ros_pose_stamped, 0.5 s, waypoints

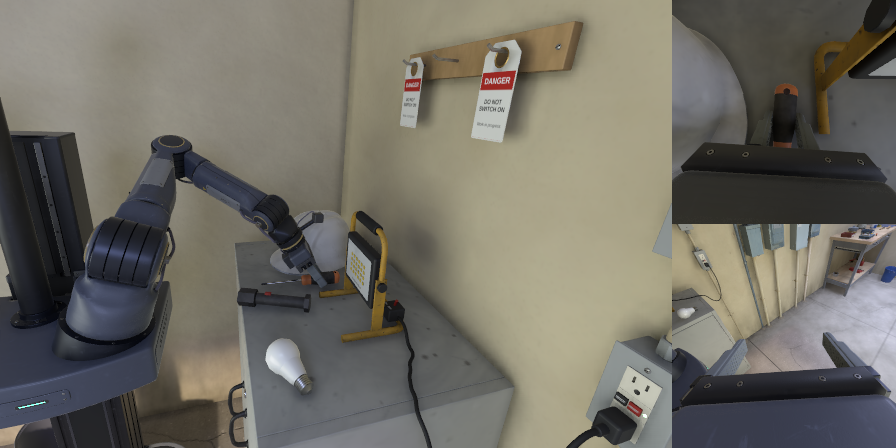R 342 -280 1207, 63 65 -43, 73 -68 4, 110. L -45 603 920, 5 57 -82, 100 -9 0, 31. Camera 718 373 1361, -89 31 -34, 31 95 5
right_pose: {position: {x: 0.3424, y: -0.2797, z: 1.2068}, orientation: {x: -0.773, y: -0.345, z: -0.494, w: 0.197}}
right_gripper: {position: 0.1100}
left_pose: {position: {x: -0.0449, y: 0.6028, z: 0.9204}, orientation: {x: -0.704, y: -0.645, z: -0.220, w: 0.200}}
left_gripper: {position: 0.0312}

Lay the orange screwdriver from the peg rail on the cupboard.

right_pose: {position: {x: 0.3423, y: -0.2796, z: 1.2068}, orientation: {x: -0.773, y: -0.344, z: -0.494, w: 0.197}}
left_pose: {position: {x: -0.0444, y: 0.6025, z: 0.9134}, orientation: {x: -0.704, y: -0.645, z: -0.220, w: 0.200}}
left_gripper: {position: 0.0472}
